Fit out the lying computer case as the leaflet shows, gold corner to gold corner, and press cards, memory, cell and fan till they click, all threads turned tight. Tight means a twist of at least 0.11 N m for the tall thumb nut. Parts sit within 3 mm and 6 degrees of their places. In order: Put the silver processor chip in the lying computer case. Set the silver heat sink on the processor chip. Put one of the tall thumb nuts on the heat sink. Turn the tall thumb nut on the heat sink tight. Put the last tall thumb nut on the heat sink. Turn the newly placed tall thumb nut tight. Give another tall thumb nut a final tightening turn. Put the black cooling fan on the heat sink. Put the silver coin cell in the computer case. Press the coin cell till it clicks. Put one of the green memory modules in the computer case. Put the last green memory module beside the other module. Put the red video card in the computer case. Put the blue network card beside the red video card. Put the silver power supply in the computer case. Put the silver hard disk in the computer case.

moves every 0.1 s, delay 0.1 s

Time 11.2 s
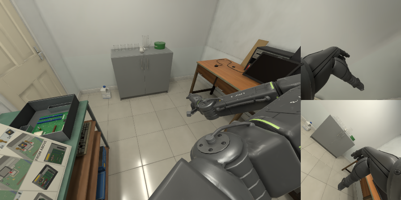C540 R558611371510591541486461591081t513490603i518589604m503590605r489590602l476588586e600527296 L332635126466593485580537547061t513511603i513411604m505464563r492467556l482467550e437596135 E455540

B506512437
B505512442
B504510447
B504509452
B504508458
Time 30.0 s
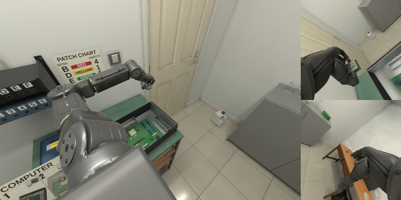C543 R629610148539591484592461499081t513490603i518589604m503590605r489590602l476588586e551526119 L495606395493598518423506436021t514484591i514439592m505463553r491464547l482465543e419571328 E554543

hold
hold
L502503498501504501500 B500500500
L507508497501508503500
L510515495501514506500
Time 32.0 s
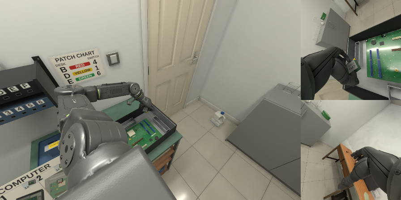C543 R630610148539591484592461499081t513490603i518589604m503590605r489590602l476588586e552527119 L489645377489598518405485527021t514484591i514439592m505463553r491464547l482465543e422573330 E554543

L474538479493522501500t499494498e503515497
L472539478493521500500e503520495
L470540477492521499500
L468541476492521498500e506522495
L467541476492521498500
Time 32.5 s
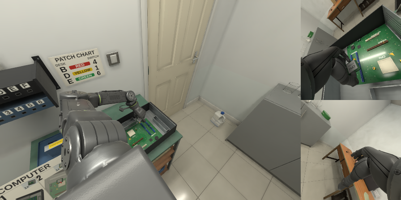C543 R630610148539591484592461499081t513490603i518589604m503590605r489590602l476588586e552527119 L477662367494599510419490557021t513484591i514439592m505463553r491464547l482465543e424581328 E554543

L466540477492520497500
L470535480493517497500
L476528484495513497500e509518496
L485517490
L492508495499503500500
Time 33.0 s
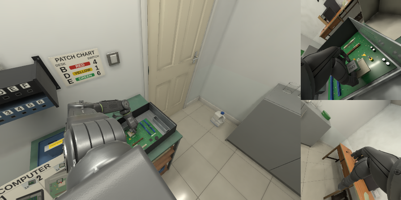C543 R630610148539591484592461499081t513490603i518589604m503590605r489590602l476588586e552527119 L465678358501600500436500577021t513484591i514439592m505463553r491464547l482465543e427590325 E554543

hold
hold
L500499500
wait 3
L500499501
hold
hold
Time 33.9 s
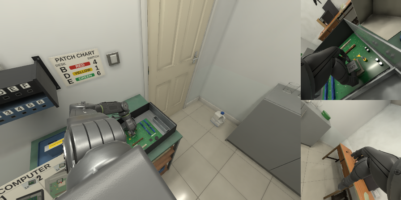C543 R630610148539591484592461499081t513490603i518589604m503590605r489590602l476588586e552527119 L464679358500600500437500578021t513484591i514439592m505463553r491464547l482465543e428590326 E554543

hold
L500500499
L501502499
L503504499
L504505500500501500500e505502503
L503505500e505501504
L501505500e504499504
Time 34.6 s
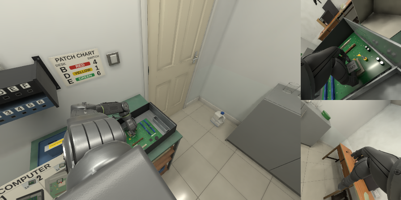C543 R630610148539591484592461499081t513490603i518589604m503590605r489590602l476588586e552527119 L465680358500600500437500578021t513484591i514439592m505463553r491464547l482465543e429591326 E554543

L500504500
L499503500
L499503500
L499503499
L500503499
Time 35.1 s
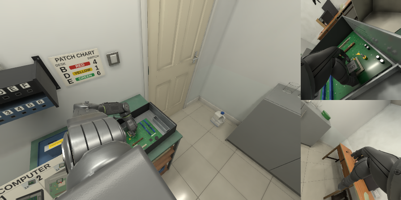C543 R630610148539591484592461499081t513490603i518589604m503590605r489590602l476588586e552527119 L465682358500600500437500578021t513484591i514439592m505463553r491464547l482465543e430591327 E554543

L500499500
hold
hold
hold
hold
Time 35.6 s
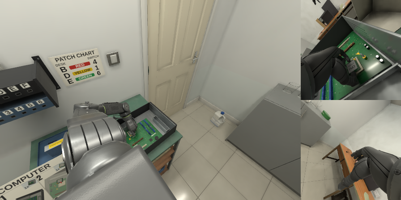C543 R630610148539591484592461499081t513490603i518589604m503590605r489590602l476588586e552527119 L464682358500600500438500578021t513484591i514439592m505463553r491464547l482465543e430591327 E554543

L500500499
L500499499
L500498499t501494498
L499497498
hold
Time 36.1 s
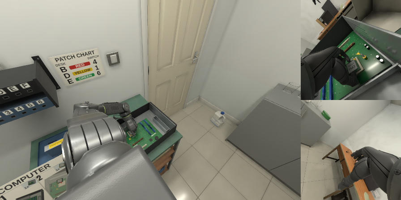C543 R630610148539591484592461499081t513490603i518589604m503590605r489590602l476588586e552527119 L465682358500600500438500578021t513484591i514439592m505463553r491464547l482465543e430591327 E554543

L499500499
L500502499
L500503499
L500504499
hold
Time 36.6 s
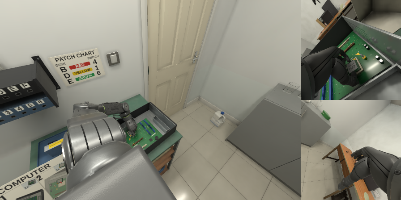C543 R630610148539591484592461499081t513490603i518589604m503590605r489590602l476588586e552527119 L464682358500600500438500578021t513484591i514439592m505463553r491464547l482465543e430592327 E554543

hold
L500499499
hold
hold
hold
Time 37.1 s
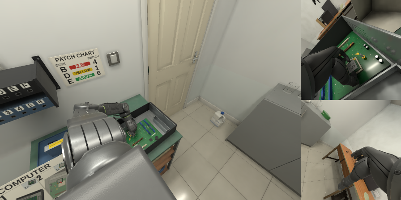C543 R630610148539591484592461499081t513490603i518589604m503590605r489590602l476588586e552527119 L464682358500600500438500578021t514484591i514439592m505463553r491464547l482465543e430592326 E554543

hold
hold
Lt500497499i500503499
Lt500500499i500501500
Lt500501500i500499500
Lt500502500i500498500
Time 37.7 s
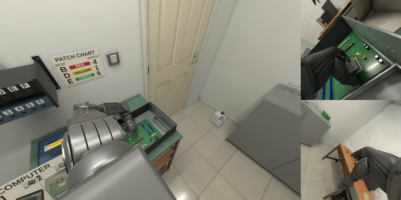C543 R630610148539591484592461499081t513490603i518589604m503590605r489590602l476588586e552527119 L464682358500600500438500578021t514485591i514440592m505463553r491464547l482465543e430592326 E554543

Lt500503500i500497500
Lt499504500i499494500m500500502r500500501l500500501
L500500500m500500505r500501503l500502502
Lt500501500r501503504l501502505
Lm500500505r500501503l500501503
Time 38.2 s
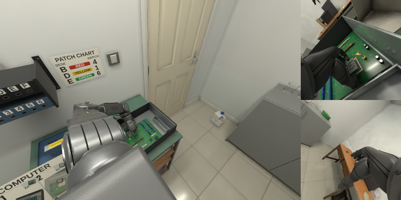C543 R630610148539591484592461499081t513490603i518589604m503590605r489590602l476588586e552527119 L464682358500600500438500578029t513489591i513433592m505463557r491465550l482466545e430592327 E554543

Lm500501504
L500498499m500501504r500500502l500500501
L500495499
L500491500l501500501
L499486500r500500502l500500501
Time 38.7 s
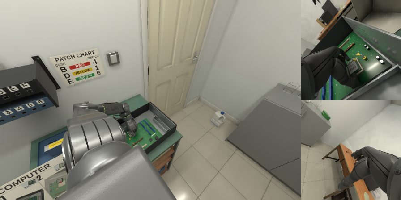C543 R630610148539591484592461499081t513490603i518589604m503590605r489590602l476588586e552527119 L464681358500600500437500578028t513489591i513433592m505464562r492466553l482466548e429590327 E554543

L499482500l500500501
L499479499r500500502l500500501
L500481500
Lr500500501l501500501
L500495500
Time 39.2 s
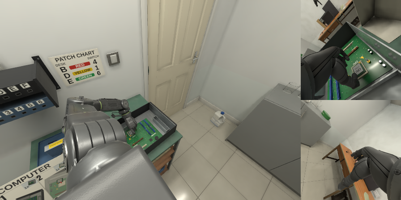C543 R630610148539591484592461499081t513490603i518589604m503590605r489590602l476588586e552527120 L464673358500600500438500578028t513489591i513433592m505464562r492466555l482466549e425584328 E554543

hold
Ll500501501
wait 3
L499500498
hold
hold
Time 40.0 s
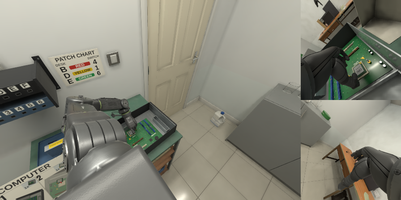C543 R630610148539591484592461499081t513490603i518589604m503590605r489590602l476588586e552527119 L464673357500600500438500578028t513489591i513433592m505464562r492466555l482467550e425583328 E554543

hold
hold
L508489501501499500500
L518478503502497499500
L534470505504494498500
L547469506505492497500e501480510
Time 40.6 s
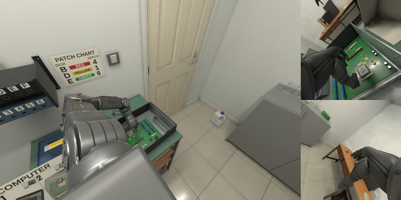C543 R630610148539591484592461499081t513490603i518589604m503590605r489590602l476588586e552527119 L470668358501600502435499576028t513489591i513433592m505464562r492466555l482467550e424579329 E554543

L556470507505490496500e506484512
L560471508505488495500
L561473508505486494500
L561472507506484493500
L560471506505483493500
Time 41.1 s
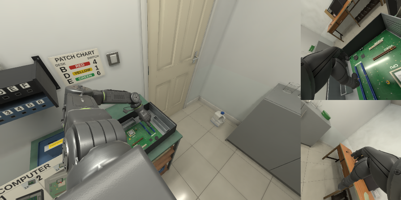C543 R630610148539591484592461499081t513490603i518589604m503590605r489590602l476588586e552527119 L495655362506599511422498563028t513489591i513433592m505464562r492466555l482467550e427574334 E554543

L560469505505482492500
L559468504504481491500
L558466503504479491500
L556463502503478490500
L555460501503477489500
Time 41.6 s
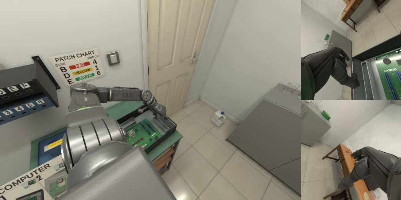C543 R630610148539591484592461499081t513490603i518589604m503590605r489590602l476588586e552527119 L520642364512597519408504538028t513489591i513433592m505464562r492466555l482467550e432574337 E554543

L552457500502475487500
L550454498501474487500
L546451496500473486500
L543448494499472485500
L537444494498470484500
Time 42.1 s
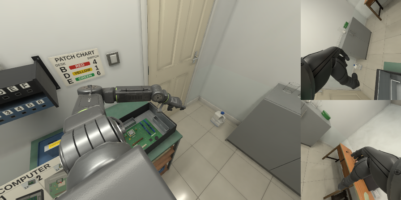C543 R630610148539591484592461499081t513490603i518589604m503590605r489590602l476588586e552527119 L542622363520594527402521501028t513489591i513433592m505464562r492466555l482467550e437581338 E554543

L532442493496469483500e530546490
L523444492495471484500e533541490
L516451491495474486500e532533492
L508467493496483490500
L503484497498491495500
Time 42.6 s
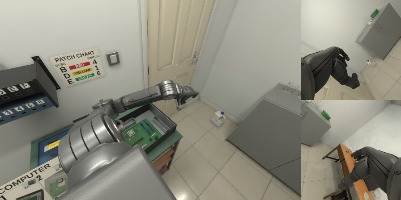C543 R630610148539591484592461499081t513490603i518589604m503590605r489590602l476588586e552527120 L552600360528591531416539462028t513489591i513433592m505464562r492466555l482467550e450596335 E554543

hold
hold
hold
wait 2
R500499500 L499499499
R502500503499498500500
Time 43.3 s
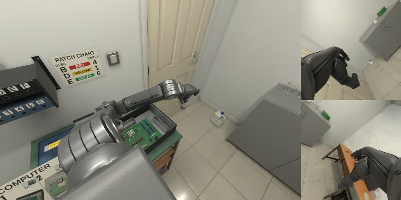C543 R630610148539591484592461499081t513490603i518589604m503590605r489590602l476588586e552527119 L552599360529591531418540460028t513489591i513433592m505464562r492466555l482467550e451597335 E554543

R507500510499496501500e510501503
R514502518498493501500e520501506
R520504528497489502500e528503509
R525508538497486502500e536507511
R527512548498484503500e540513513
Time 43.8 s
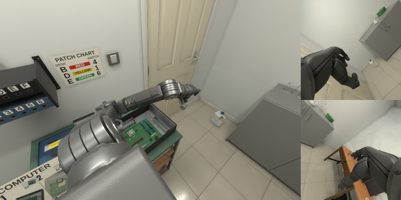C543 R636611155538591485592463509081t513490603i518589604m503590605r489590602l476588586e561528122 L552599360529591531418540460028t513489591i513433592m505464562r492466555l482467550e451597335 E554543

R527517557500483504500e544520515
R524522564502483505500e544529516
R520526567505484505500e541537516
R515529566509487506500e534544513
R512531559511490506500e526552511
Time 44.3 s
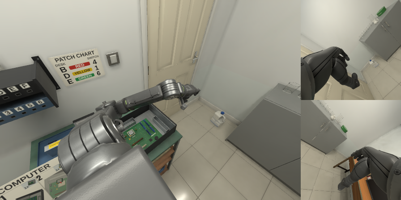C543 R646620181534594495590469531081t513490603i518589604m503590605r489590602l476588586e579540129 L552599360529591531418540460028t513489591i513433592m505464562r492466555l482467550e450597335 E554543

R509531548513494507500e515557507 Le501500500
R508530532515498507500e504559502
R509528513515503506500e493556498
R510527492514508505500e482553493
R510526472512512504500e473550490
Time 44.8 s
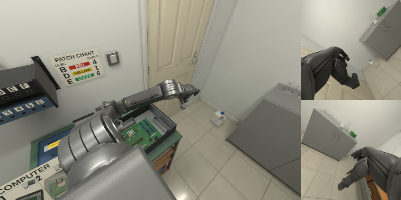C543 R651634198524596515591472529081t513490603i518589604m503590605r489590602l476588586e580564129 L552599360529591531418540460028t513489591i513433592m505464562r492466555l482467550e450597334 E554543

R508524454510515504500e466542487
R506520440507517503500e463533486
R503516433505517501500e462525486
R500512432502516500500e465517487
R498508438501514500500e469511489
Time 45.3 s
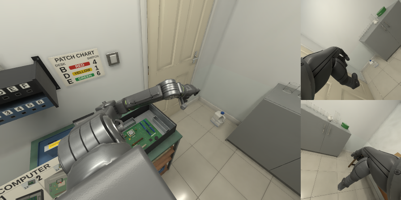C543 R654643177523595522597475505081t513490603i518589604m503590605r489590602l476588586e565577124 L552599360529591531418540460028t513489591i513433592m505464562r492466555l482467550e450597335 E554543

R496504448500511500500
R497501463499508499500
R497500479499505499500
hold
hold
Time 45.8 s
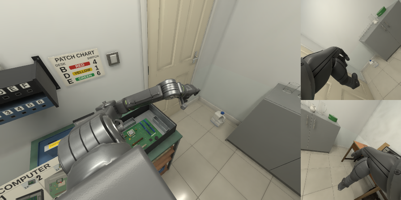C543 R653645159527595519596475492081t513490603i518589604m503590605r489590602l476588586e558579121 L552599360529591531418540460028t513489591i513433592m505464562r492466555l482467550e451597335 E554543

hold
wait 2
R498499500
R498498500
hold
hold
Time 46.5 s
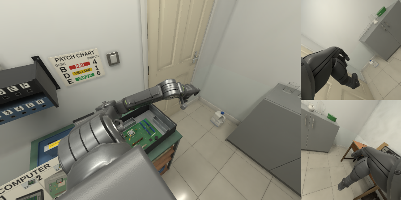C543 R653645158527595519596474491081t513490603i518589604m503590605r489590602l476588586e557579121 L552599360529591531418540460028t513489591i513433592m505464562r492466555l482467550e451597335 E554543

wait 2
Ri501500500r500493501l500499501
Rm501500500r500468497l501483506
Ri502500500m502500500r501447475l505456499
Rr502456458l506448476
Rr501479463l504466460
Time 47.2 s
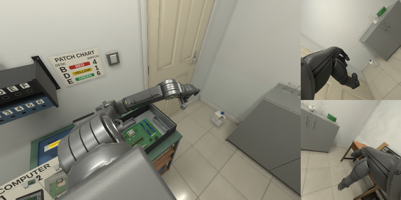C543 R653645158527595519596474491081t513490603i520589604m505590605r491537578l481543583e557579121 L552599360529591531418540460028t513489591i513433592m505464562r492466555l482467550e451597335 E554543

Rr501496480l501490469
Rr500500494l500501485
Rr500500498l500501496
Rr500500498 E495500
Rl500500499 E479501
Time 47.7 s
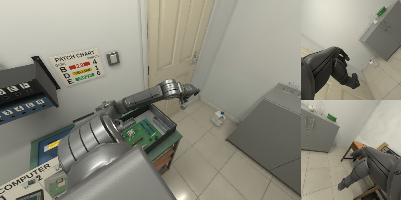C543 R653645159527595519596474492081t513489603i520589604m505590605r491533558l482533551e558579121 L552599360529591531418540459028t513489591i513433592m505464562r492466555l482467550e450597335 E554543

Rr500500498 E454501
E425502
Rr500500499 E396502
Rr500500499 E371503
E349504
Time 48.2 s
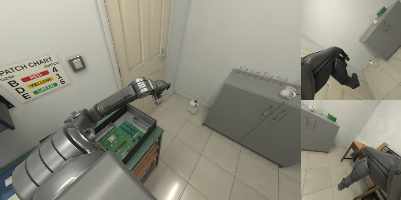C544 R668645223518595527592474529081t513489603i520589604m505590605r491533556l482533550e594579152 L498598371515591539439540431028t513489591i513433592m505464562r492466555l482467550e414597308 E532544

E334504
E324504
E322504
E325504
E336504
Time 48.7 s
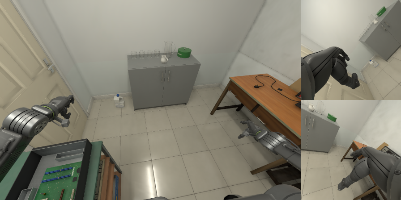C545 R610644358490595531535474590081t513489603i520589604m505590605r491533556l482533550e619578256 L388598318479591536516540410028t513489591i513433592m505464562r492466555l482467550e384596213 E481545

E352504
E373503
E400503
E430502
E460501
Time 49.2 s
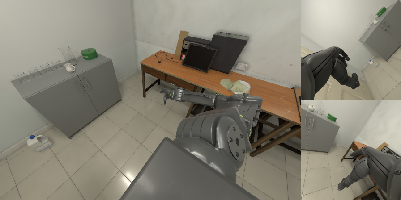C546 R510644400473595518474474593081t513489603i520589604m505590605r491533556l482533550e579578323 L357598234461591516567540438028t513489591i513433592m505464562r492466555l482467550e417596148 E444546

hold
hold
hold
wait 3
R501498498 L501499499
R501493498e500493500 L501493499e500493500
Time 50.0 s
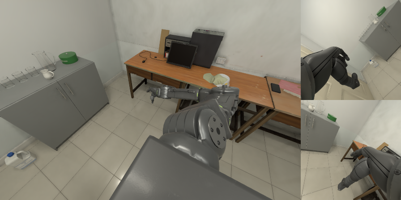C546 R499644400472595517468474591081t513489603i520589604m505590605r491533556l482533550e572578329 L358598224460591514571540442028t513489591i513433592m505464562r492466555l482467550e423596142 E440546

R501486499e500486500 L501486499e500486500
R500480499e499481501 L500480498e500480499
R500482499e499482501 L500483498e501482500
Re499489501 L500489498
R501495499
